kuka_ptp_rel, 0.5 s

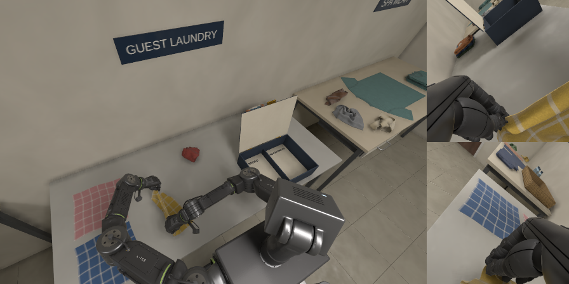R joints 61 1 -91 97 46 -54 22, 345 216 137, 2 6 -100, 20 98 6, 0, tips 12 36 106, 19 43 106, 3 41 107, -10 38 102, -23 40 92. L joints 76 42 -95 62 131 -59 -78, 582 218 137, -3 -8 -100, -18 98 -8, 0, tips 12 -44 102, 19 -44 106, 3 -41 105, -11 -38 102, -23 -40 92. Torso joints 801. Base. Camera 51 213 1116, 54 -33 -77, -47 -88 5

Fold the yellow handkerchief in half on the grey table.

R: PTP_REL {A1 -2.29, A2 4.64, A3 -2.81, A4 0.55, A5 -0.52, A6 1.82, A7 -2.24}
L: PTP_REL {A1 -1.88, A2 -6.29, A3 -4.01, A4 -3.19, A5 -0.47, A6 5.29, A7 0.96}
L: GRIP(0.3)
SET_torso({t1 -0.8})
